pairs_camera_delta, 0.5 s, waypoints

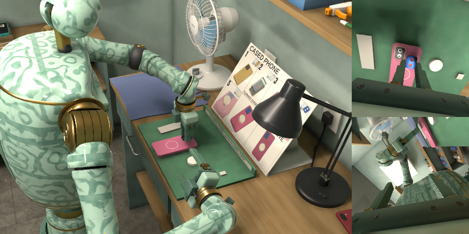R 34 138 1274, -37 -56 74, -36 82 44, 84. L 35 65 1545, 2 80 60, 35 56 -75, 22. Base. Camera 1045, 0 -80 -60

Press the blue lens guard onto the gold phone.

R: position x=+0 y=+0 z=+0 | L: position x=-5 y=-17 z=+23 rotation rx=+0.2 ry=-1.6 rz=-0.7 grip=-2 | base forward=+0 left=+0 turn_left=+0.0
